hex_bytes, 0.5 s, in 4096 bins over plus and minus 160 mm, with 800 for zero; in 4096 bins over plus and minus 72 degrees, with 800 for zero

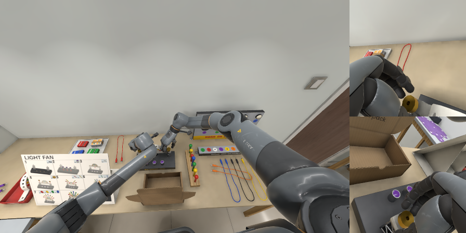R -38 670 429, 1 100 -1, -80 0 -60, 33, tips 17 21 123, 26 71 124, 6 70 125, -13 40 66. L -229 670 421, 0 100 -1, 82 0 -58, 34, tips 17 -22 123, 26 -72 125, 6 -73 124, -13 -41 67. Base. Camera 782, 0 67 74, 100 0 0

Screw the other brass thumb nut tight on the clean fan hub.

800800800800800800F2680686F7E77FD7AD7F18007B27E58017FF7EF800800800800800800F2180B7967EE7F58637F18008587F78008008007FF800802
